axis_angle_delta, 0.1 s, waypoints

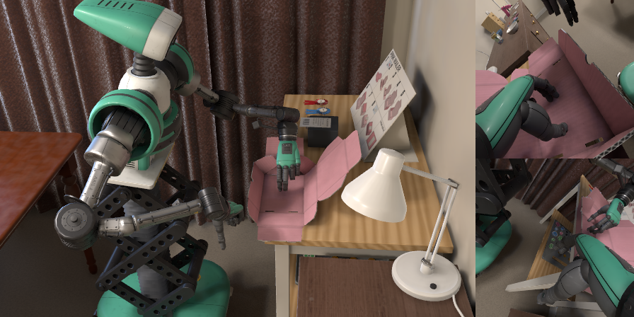R 311 -235 825, 9 4 -99, 8 100 4, 89, tips 15 -5 125, 23 98 126, 6 99 125, -10 41 66, -21 40 59. L 454 41 823, -1 0 -100, -6 100 0, 50, tips 15 -15 125, 23 -80 126, 6 -79 125, -10 -40 66, -21 -39 60. Base. Camera 559 -1391 1798, -15 84 -52, 99 14 -5

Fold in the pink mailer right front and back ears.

right position: -0.2 0.0 0.0; rotation: -0.20 0.98 0.07 1.2; gripper: 8.9; thumb: 0.0 0.0 0.0; index: 0.0 0.0 -0.1; middle: 0.0 0.0 0.0; ring: 0.0 0.0 0.0; little: -0.1 0.0 -0.2
left position: 0.0 0.0 -1.6; rotation: -0.60 -0.51 0.62 0.8; gripper: 5.0; thumb: -0.1 0.0 0.0; index: 0.0 0.1 -0.1; middle: 0.0 0.0 0.0; ring: -0.1 0.0 0.0; little: 0.0 0.0 0.0
base: 0.0 0.0 0.0
